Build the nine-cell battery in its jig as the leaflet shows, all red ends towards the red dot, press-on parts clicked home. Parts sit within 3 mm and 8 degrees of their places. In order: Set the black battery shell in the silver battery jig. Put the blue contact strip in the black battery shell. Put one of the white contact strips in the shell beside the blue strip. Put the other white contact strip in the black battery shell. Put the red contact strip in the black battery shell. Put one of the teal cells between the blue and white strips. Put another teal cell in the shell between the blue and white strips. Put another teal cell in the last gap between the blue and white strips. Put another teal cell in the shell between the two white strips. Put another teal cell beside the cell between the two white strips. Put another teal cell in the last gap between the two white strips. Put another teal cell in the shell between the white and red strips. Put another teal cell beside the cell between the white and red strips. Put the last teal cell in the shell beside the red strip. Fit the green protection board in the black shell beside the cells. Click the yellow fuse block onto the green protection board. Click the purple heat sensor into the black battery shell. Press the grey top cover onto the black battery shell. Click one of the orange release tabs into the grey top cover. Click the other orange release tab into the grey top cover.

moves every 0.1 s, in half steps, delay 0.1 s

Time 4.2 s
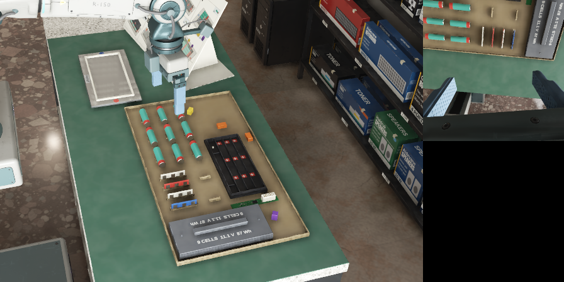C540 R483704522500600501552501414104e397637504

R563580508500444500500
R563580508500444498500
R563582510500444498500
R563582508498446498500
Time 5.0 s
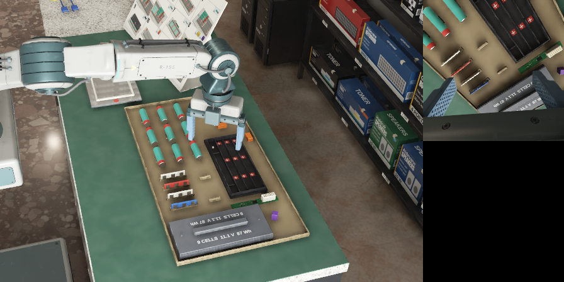C540 R510738527499600500598501480104e427668501

R563580508500446498500
R556578508500450498500
R542564504500462498500
R527546503500476498500
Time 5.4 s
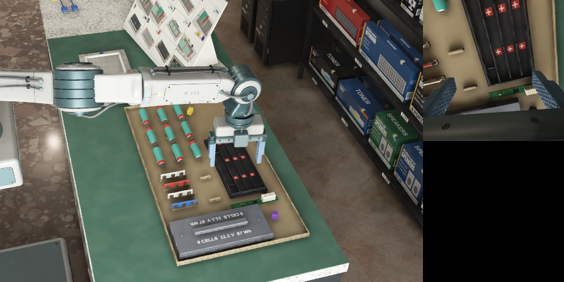C540 R523755529498600500598501519104e439686507

R514522499
R504506499500498498500
hold
R500498500
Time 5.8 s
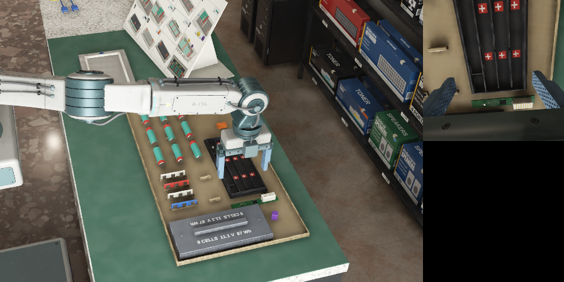C540 R526762529499600500595501530104e441691510

R502502500500500500500
R505514503500498500500
R507526505
R507534505
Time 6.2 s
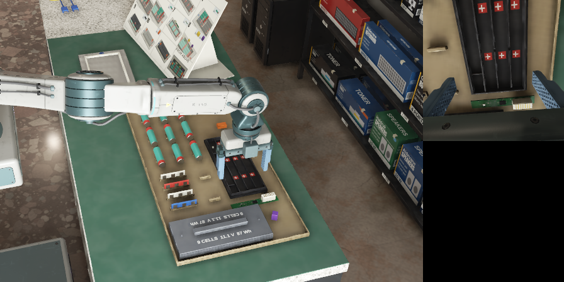C540 R527764530499600500595501530104e442693511

R504530501
R502522500
R500514500
R500508500
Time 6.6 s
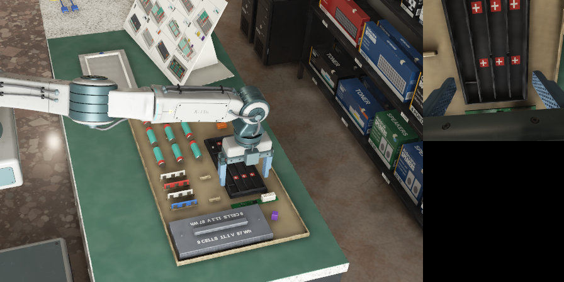C540 R528769530499600500595501531104e443697512

hold
hold
hold
R500498500500500500460
R500498500500500500460
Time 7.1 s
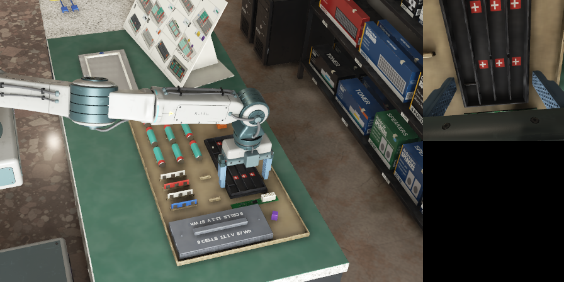C540 R528770530499600500595501531104e443697512

R500500500500500500460
R500500500500500500490
R500496500500500500490
R500478500500500500490
R495458505500502498500
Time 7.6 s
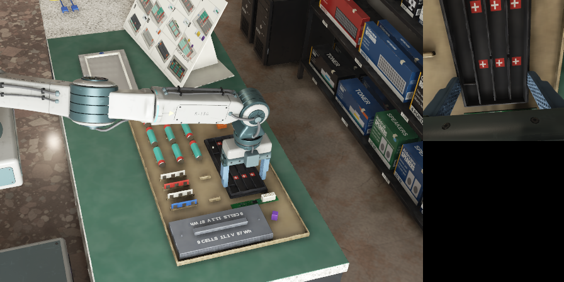C540 R528770530499600500595501531090e443696512

R475446527500518500500e482444489
R453448552502538500500
R438462571500550500500
R429480579500556502500
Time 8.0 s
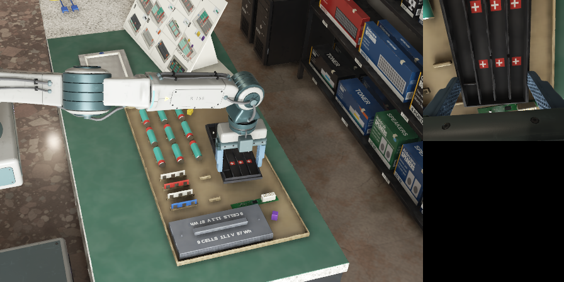C540 R521759537501600500599499512090e438682509

R426492583502560502500
R426496583502560502500
R426496581502560502500
R428498583502560502500e483446530
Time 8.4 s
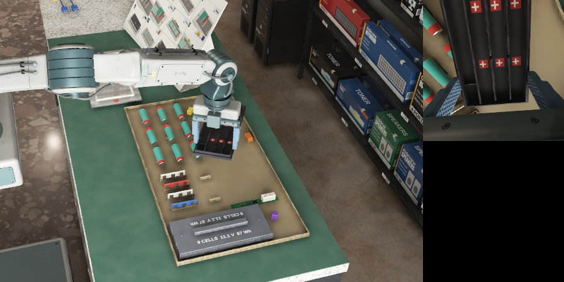C540 R505758554500600500595500469090e434671510

R428500581502560502500e485446538
R426498583502558502500
R428498583502560502500
R428500583500560500500e492466542
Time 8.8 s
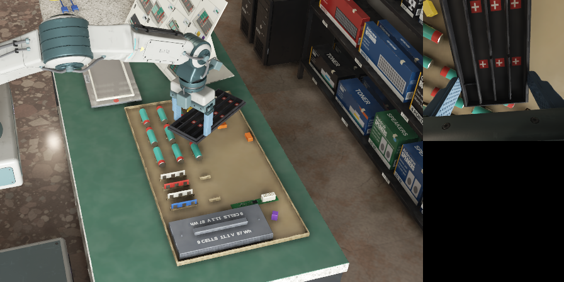C540 R490758572500600500573500432090e431660519

R429500585500560500500e495474540
R429498585502560502500e496476544
R431498584502560502500e500484543
R433498586502560500500e504494540
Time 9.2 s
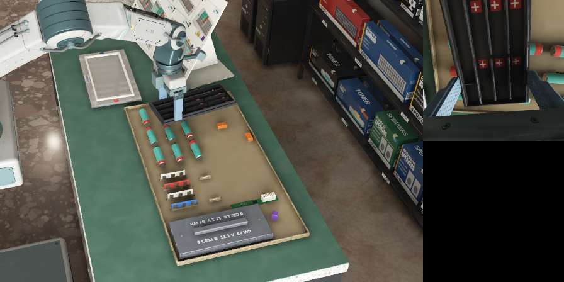C540 R477758587500600500541500409090e430655526

R433500586502560500500e504496544
R433500588502560502500e505498550
R433498588502562502500e508502553
R436498590500562500500e512508553
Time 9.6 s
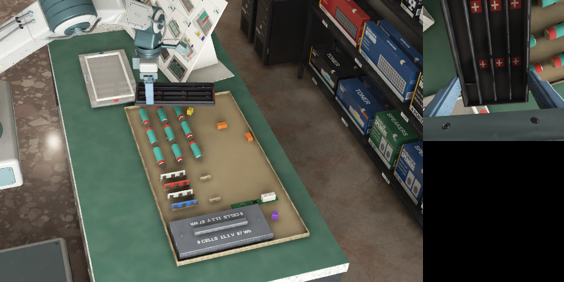C540 R462758605500600500498500400090e431654536

R437500587500560500500e515514556
R438500589502560500500e512516561
R436500590502562500500e510518563
R437500585502558502500e512524561
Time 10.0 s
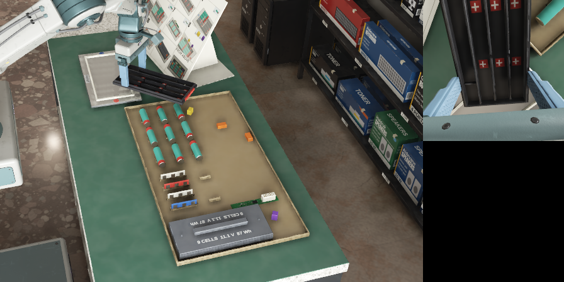C540 R447758626500600500449500414090e434657552

R454500566502544502500e520536541
R469502542500532500500e530554519
R475502531500524500500e538572509
R476502533500522500500e545594504
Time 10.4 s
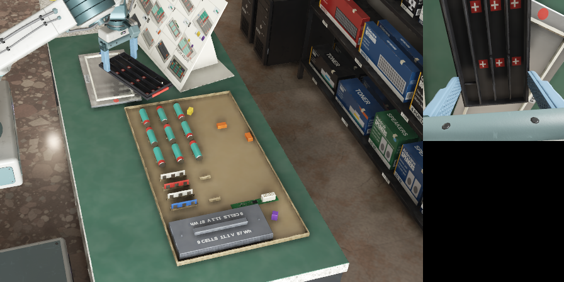C540 R438758638500600500427500431090e437664557

R476502533500522500500e554636504
R484504523500518500500e552672504
R496504509500512500500e531626500
Re510550498
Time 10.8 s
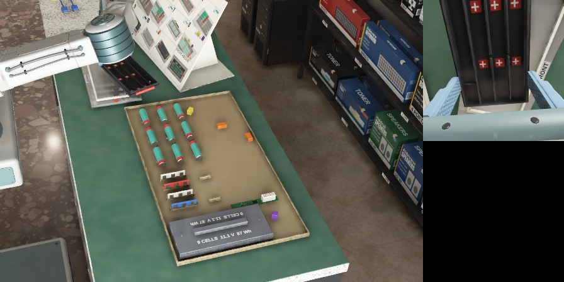C540 R434758645500600500418500443090e448691558

hold
hold
hold
hold
